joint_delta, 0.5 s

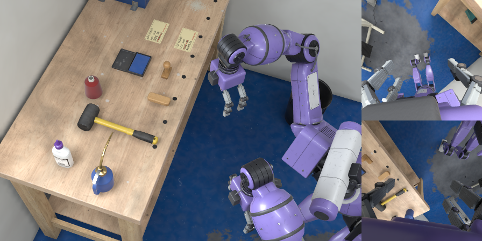R joints 72 146 -16 90 139 -114 5, 367 -434 484, -2 0 -100, 0 100 0, 128. L joints 152 42 -61 87 -62 114 -91, 484 -80 420, -1 0 -100, 0 -100 0, 128. Torso joints 253. Camera 948 285 1805, -26 -45 -85, -90 44 4

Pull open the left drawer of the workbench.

R499505506487504492495500 L532503505510509506518500 T464
